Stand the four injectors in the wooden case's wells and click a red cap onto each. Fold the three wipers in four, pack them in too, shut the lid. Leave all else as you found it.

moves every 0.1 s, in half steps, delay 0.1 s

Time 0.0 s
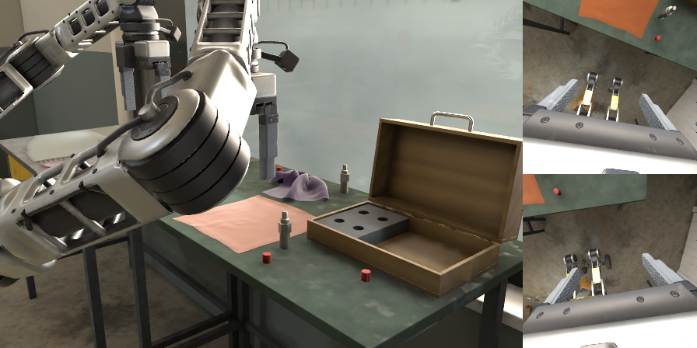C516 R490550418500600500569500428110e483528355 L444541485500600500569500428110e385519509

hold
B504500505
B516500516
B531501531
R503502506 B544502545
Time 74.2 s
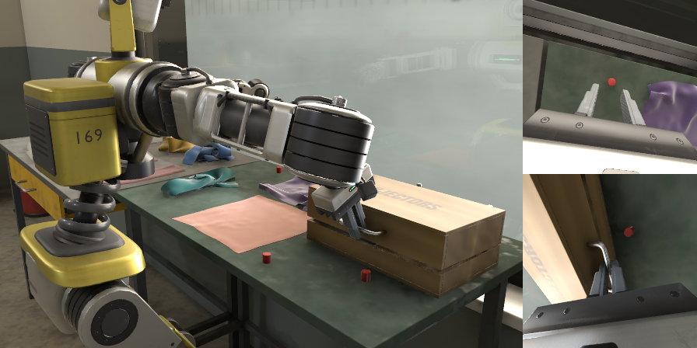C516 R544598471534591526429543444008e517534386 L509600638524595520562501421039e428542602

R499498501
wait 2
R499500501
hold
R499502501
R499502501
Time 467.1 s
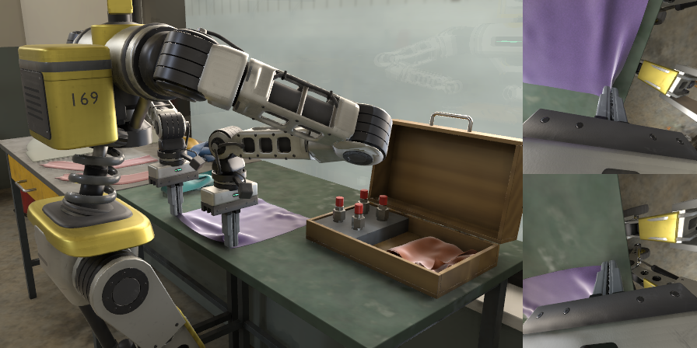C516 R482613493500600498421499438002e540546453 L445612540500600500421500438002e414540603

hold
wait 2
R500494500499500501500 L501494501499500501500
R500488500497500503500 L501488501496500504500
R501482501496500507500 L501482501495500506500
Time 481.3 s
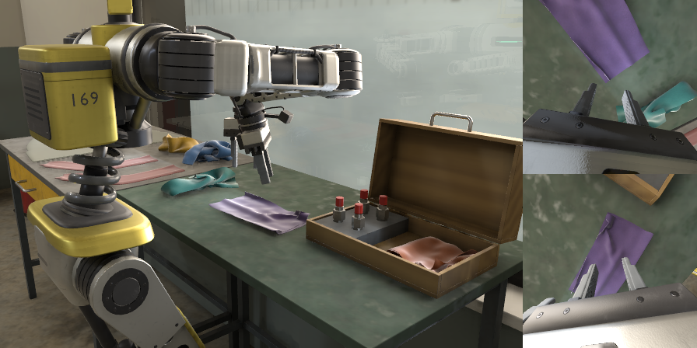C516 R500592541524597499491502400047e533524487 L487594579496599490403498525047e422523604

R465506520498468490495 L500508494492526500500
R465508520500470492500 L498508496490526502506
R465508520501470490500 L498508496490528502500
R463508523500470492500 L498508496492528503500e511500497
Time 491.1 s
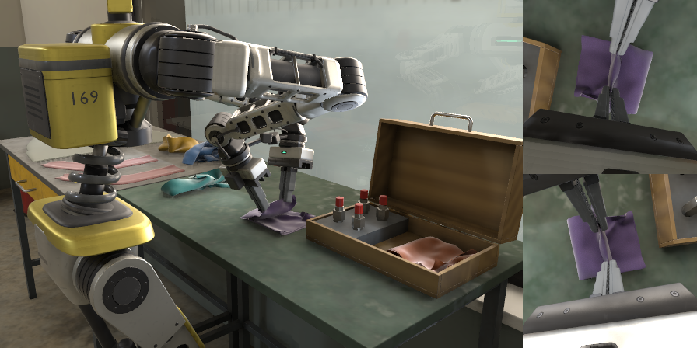C516 R501606525541589519566485426002e536529481 L513606538487594470435515574005e456538581

R520522478 L519522479
R518520481 L516518482e518504478
R513516483 L512514484
R509512487 L511510488
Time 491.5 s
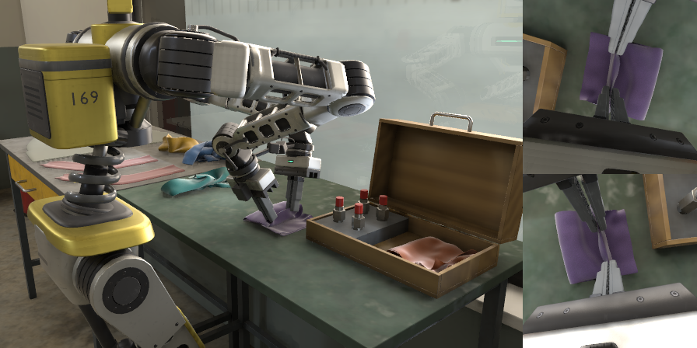C516 R504610521541589519566485427002e538530477 L517610534487594470434515574005e459539576

R507508490500498500500 L508510491500498500500
hold
hold
hold
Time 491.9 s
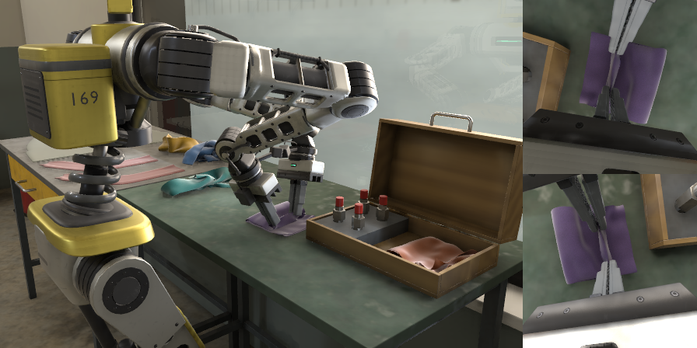C516 R505611520541589520567485427002e538530475 L518611533487594469433515573005e460540574

R503498497 L503498497
R507498493 L507496493
R510496490 L511494491
R508496491500500500514 L510494493500500500515
R504496493500500500507 L505496494500500500503
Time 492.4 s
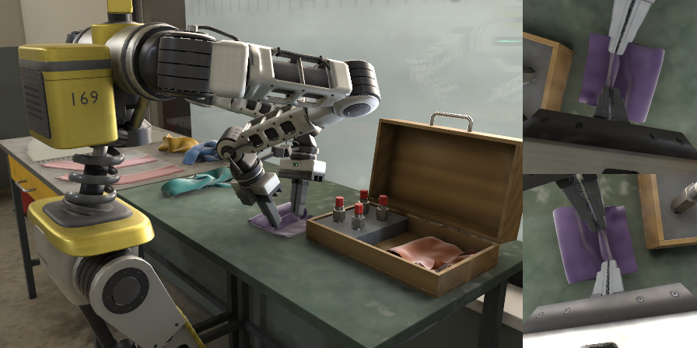C516 R507610518541589520567485427005e539529473 L519610531487594470433514573005e461540572

R501496499 L501498499500500500513
R501494499500500500510 L500498500
L501496499
R505500494 L507498493
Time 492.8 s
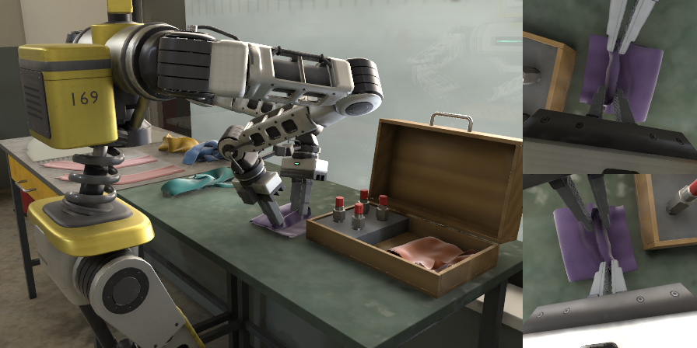C516 R507609517541589520567486427018e540529473 L520610531487594470433514573018e462539572

R512502490 L511502488
R515502487 L514504485
R514502485 L514504485
R514502485 L514502485
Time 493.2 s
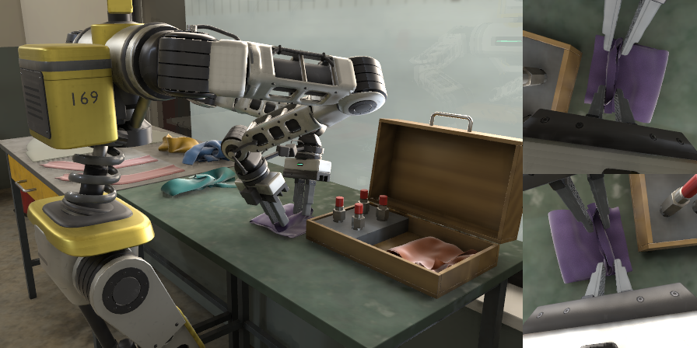C516 R509610515541589520567486427018e541528469 L522610528487594469433514573018e464540568

R512498487 L512496487
R512488487 L514488488
R511480488500500500504 L511478491500500500505
R507482493 L507474495
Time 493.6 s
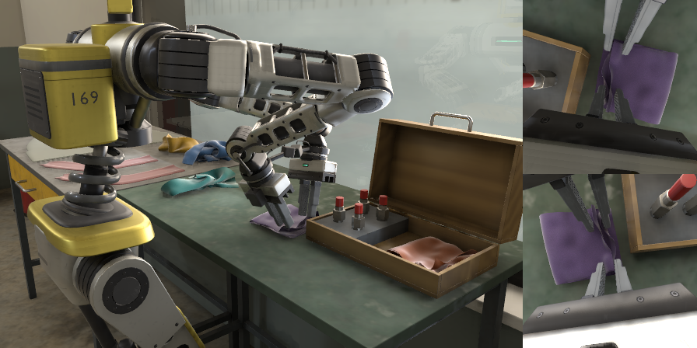C516 R512608512541589520567486427018e543525465 L525609525487594469433514573018e466539565

R501486499 L501470501500500500504
R500486500 L496462510
R500482500 L492456520501498499500e493470531
R500480500 L484460537507490498500
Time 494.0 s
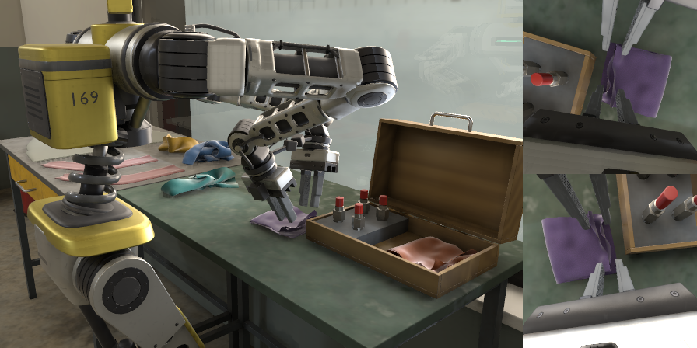C516 R513605511541589520567486427022e543523464 L525601526487594470433514573024e465534569

R497478500 L475466550511482500505
R499478501500502500505 L470470559513480501500
R500482500 L468472561513482501500
R501486501499500501500 L468474561511482500500
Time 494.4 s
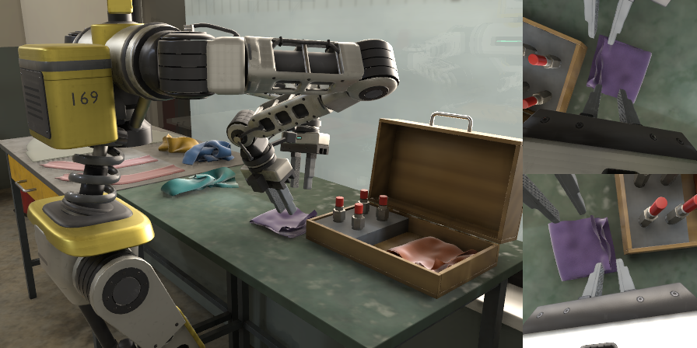C516 R512600511541589520567486427027e544520463 L520593538491597476425509565029e458528581

R499486504497500506500 L467474562511480500504e464468545
R499490504497502509500 L467474562513480501500
R499492504500502508504 L467472562514480499503
R500494506500502508500 L468474561514480499500
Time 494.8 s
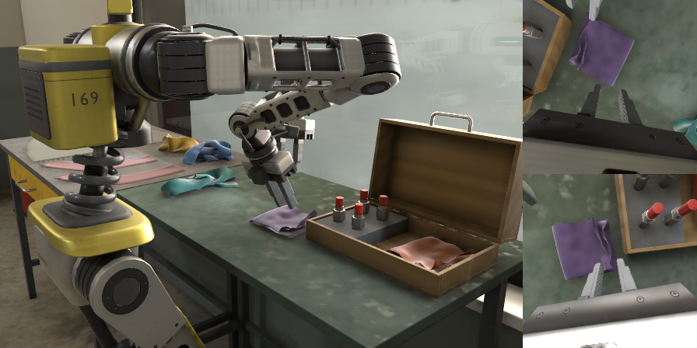C516 R512597512537591518567488426031e544518461 L513588551495599485416504554036e449522591

R500494506497502509503 L468478558513480501500
R500496506497502509500 L469486548509480503500
R500496506499502507500 L472492539506478500500
R500494506499502507500 L473498532503476500500
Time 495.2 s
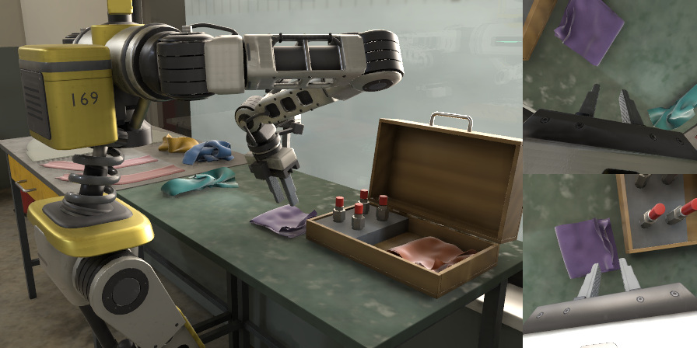C516 R512596513531593517566491426034e545517460 L506583563497600492408500540036e441519597

R499494507499502507505 L474502528501476501504
R499494507497502509500 L476506526501474501500e472490515
R500494506497502509500 L476506526503474500497e475492512
R500494506499502507500 L476502526503476500500
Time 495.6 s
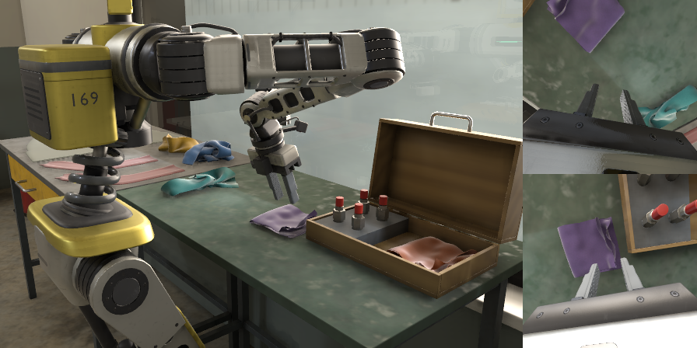C516 R512595515526595515565494425039e545515458 L500584569498600493402500522040e434518600

R500496506500502508505 L473504527501476501500
R500498506499502510500 L474506528501474501500
R500496506497502509500 L476504526503474500500
R500496506499502507500 L476504526503476500500
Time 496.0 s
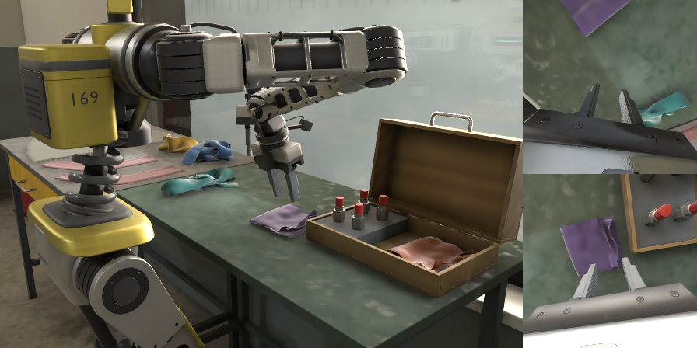C516 R512594516519597514564498424044e545515457 L494585576499600495400499500037e427518603

R503498506499502507500 L473504527501476501504
R505500507496500507500 L474504525501474501500
R505500507496498507503 L476504526503474500500
R504502504495498506500 L476506526503476500500
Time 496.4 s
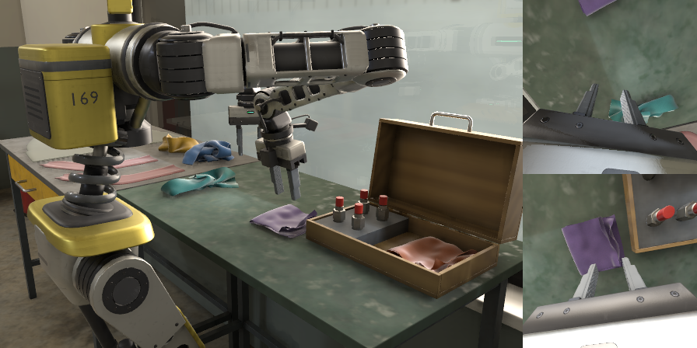C516 R513594517514598512564500423044e545515456 L489586581500600496401499483041e421518605

R506502503495498506500 L474506528501476501500
R506504505495498506500 L474504528501474501500
R507504507495498506500 L474504525503474500500
R507506507495498506500 L474504525503476500503e475494504
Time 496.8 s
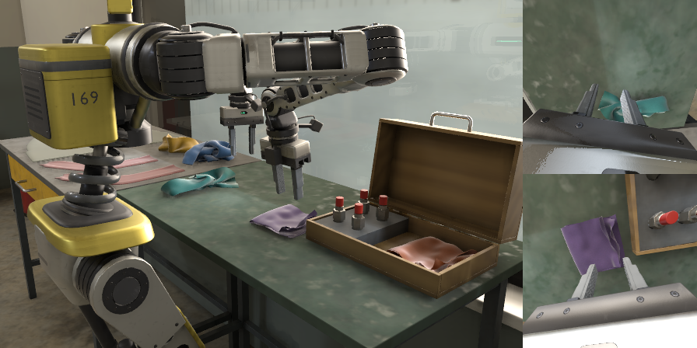C516 R514594518510599508565500424047e545515457 L484587587500600498406499465041e414519606

R509506505495498506500 L476504526501476501500
R507504504495498506500 L478504523501478501496
R504502504496498504500 L482504519503482500500
R503502503497500503500 L486502515503486500500
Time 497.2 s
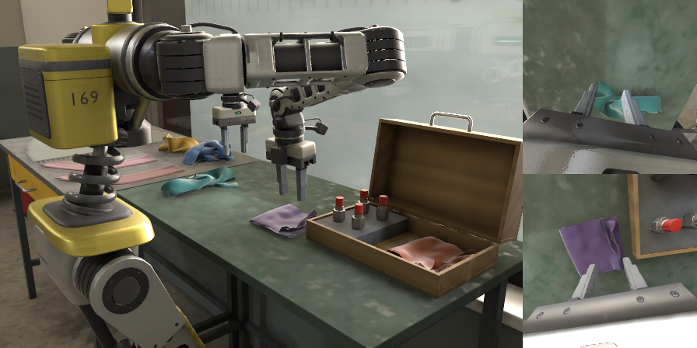C516 R516595520505600504566500425047e545515458 L479588592500600499414500449040e409518607

R503502503499500501500 L490500510500490500500
L495500506
hold
hold
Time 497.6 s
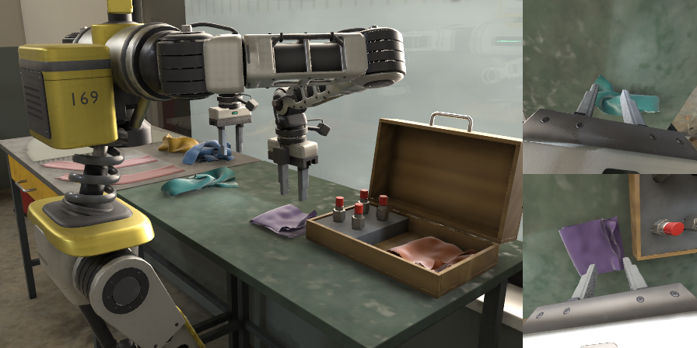C516 R516595520504600503567500425047e545516458 L477588594500600500417500444040e407518607

R496506504499500501500
R493512510
R491518519497500503500
R488524525497500503500
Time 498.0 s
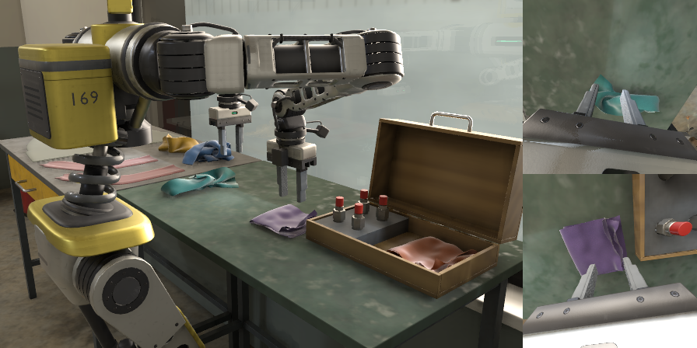C516 R515598522503600502567500425047e544517461 L477588594500600500417500444040e407518607

R485530527497500503500
R484534526496500504500
R487538523
R491540516
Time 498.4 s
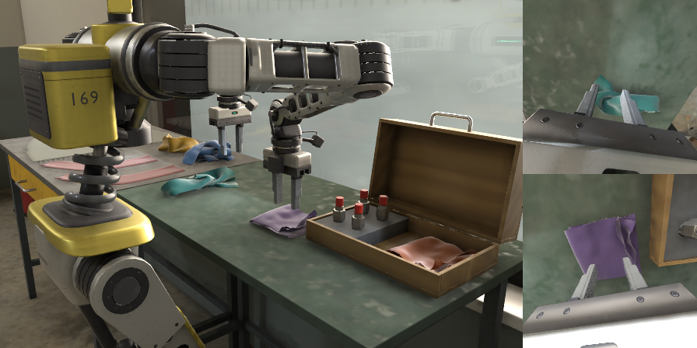C516 R512605528500600500567500425047e542523469 L477588594500600500417500444040e407518607

R495538509
R497532503
R499526501
R499518501
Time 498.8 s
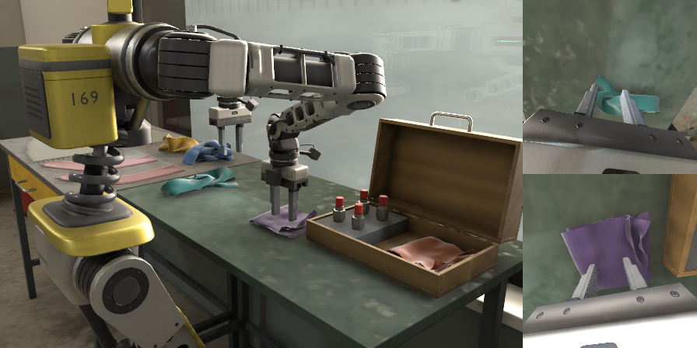C516 R511613529500600500567500425047e541527471 L477588594500600500417500444040e407518607

hold
R500502500
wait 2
R500502500
hold
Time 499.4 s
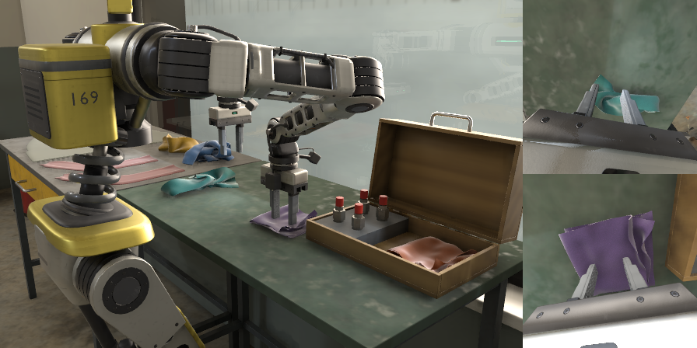C516 R511614529500600500567500425047e541528471 L477588594500600500417500444040e407518607

R500504500
R500504500
R499504501
R496504504
